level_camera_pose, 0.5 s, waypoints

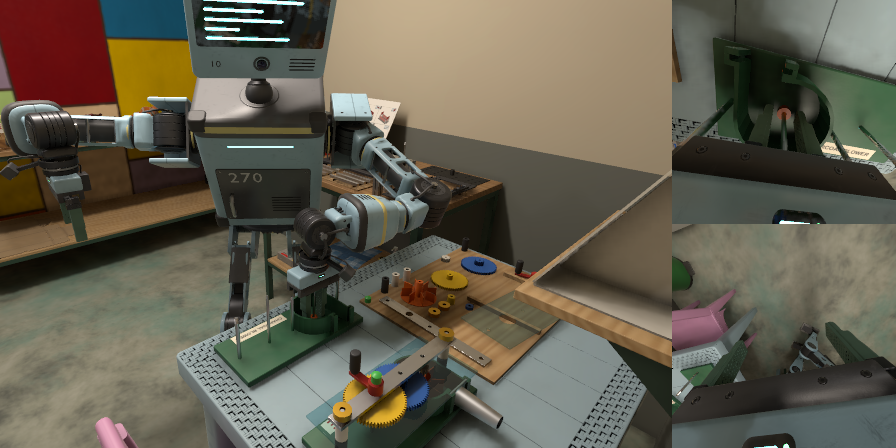R -559 377 823, 0 100 -1, -65 1 76, 110. L -38 555 771, -1 100 0, -73 -1 -68, 30. Base. Camera 1308, 1 40 92, 100 -2 0
R360594456500600499435501576110 L491639443499600500427499432030 B500500500

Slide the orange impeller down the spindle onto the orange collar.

L493616444499600500427499432030
